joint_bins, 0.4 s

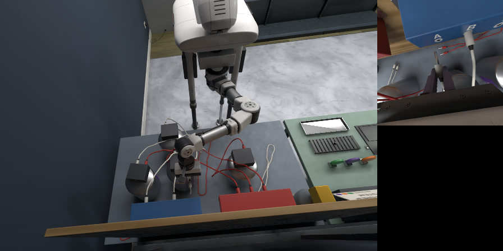R joints -22 105 83 86 -83 -88 -65, 836 -218 1068, 39 -1 -92, -1 -100 0, 15. Torso joints 639. Base. Camera 1056 -167 1910, -54 -3 -84, 8 99 -9

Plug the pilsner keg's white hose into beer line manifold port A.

128 127 128 127 128 128 129 1 128 128 128 128
